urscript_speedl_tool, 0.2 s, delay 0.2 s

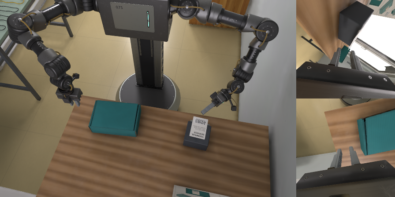R -428 1089 648, 0 100 0, 99 0 -16, 24. L 236 1161 622, -79 33 -51, -12 -91 -40, 30. Base. Camera 1239, -4 85 52, 100 5 0

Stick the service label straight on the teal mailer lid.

speedl(in_tool([0.068, 0.214, 0.026, -0.01, 0.00, -0.02]), a=5) # right
rq_move(199) # right
speedl(in_tool([0.038, 0.028, 0.047, 0.00, 0.00, 0.00]), a=5) # left
rq_move(186) # left
set_base([0.000, 0.000, 0.00])
